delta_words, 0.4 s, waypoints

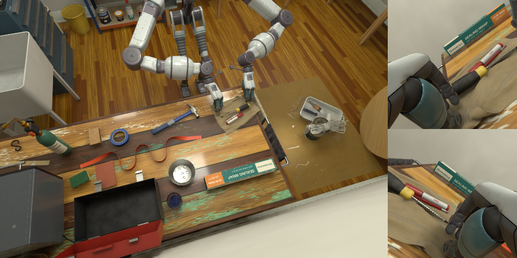R 157 1166 736, 10 93 -36, 33 -38 -87, 11, tips 21 42 153, 30 74 154, 6 74 155. L 361 1165 811, 10 93 -36, -17 37 91, 12, tips 22 -42 153, 30 -74 155, 6 -74 154. Base. Camera 1192, 0 90 44, 100 0 0

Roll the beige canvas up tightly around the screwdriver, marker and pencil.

R down 3 tipaway 0 open 6t501494502i500500500m500500499 L left 2 down 4 away 24 tipaway 0 open 9t499509501i500501500m500500500
